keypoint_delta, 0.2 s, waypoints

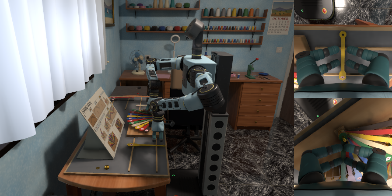R 40 600 1365, -7 99 -12, -52 -14 -84, 1, tips 19 -8 108, 19 9 108, -19 9 109, -19 -9 108. L 62 619 1048, 0 100 0, -3 0 -100, 13, tips 19 14 109, 19 -15 109, -19 -15 109, -19 15 109. Base. Camera 662, 0 32 95, 100 -1 0

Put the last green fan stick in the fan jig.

R500501500497499496502500504t500501499i500498498m500497498r500502499 L500500500500500495500500504t500499500i500500500m500500500r500500500 B500500500
